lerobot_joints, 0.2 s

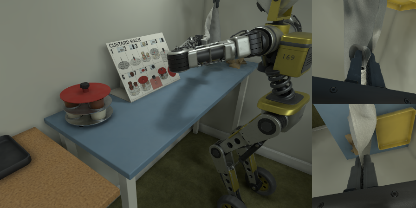R joints 147 0 -124 57 -46 114 -60, 436 -93 410, 5 -36 -93, 99 16 -1, 2. L joints 70 61 -77 125 -53 13 -47, 412 28 215, 29 -95 -12, 96 30 0, 10. Torso joints 351. Base. Camera -344 1077 463, 66 -59 -46, -66 -75 0
{"right_j1.pos": 147.2, "right_j2.pos": 0.3, "right_j3.pos": -124.3, "right_j4.pos": 57.1, "right_j5.pos": -46.0, "right_j6.pos": 113.8, "right_j7.pos": -60.3, "right_grip.pos": 2, "left_j1.pos": 70.3, "left_j2.pos": 61.1, "left_j3.pos": -76.8, "left_j4.pos": 125.4, "left_j5.pos": -52.9, "left_j6.pos": 13.2, "left_j7.pos": -47.4, "left_grip.pos": 9, "t1.pos": 350.6, "forward.pos": 0.0, "left.pos": 0.0, "turn_left.pos": 0.0}

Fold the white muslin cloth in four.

{"right_j1.pos": 147.2, "right_j2.pos": 0.3, "right_j3.pos": -124.3, "right_j4.pos": 57.1, "right_j5.pos": -46.0, "right_j6.pos": 113.8, "right_j7.pos": -60.3, "right_grip.pos": 0, "left_j1.pos": 64.2, "left_j2.pos": 65.5, "left_j3.pos": -69.7, "left_j4.pos": 126.7, "left_j5.pos": -47.8, "left_j6.pos": 17.2, "left_j7.pos": -52.7, "left_grip.pos": 9, "t1.pos": 350.7, "forward.pos": -0.2, "left.pos": 0.0, "turn_left.pos": 0.0}
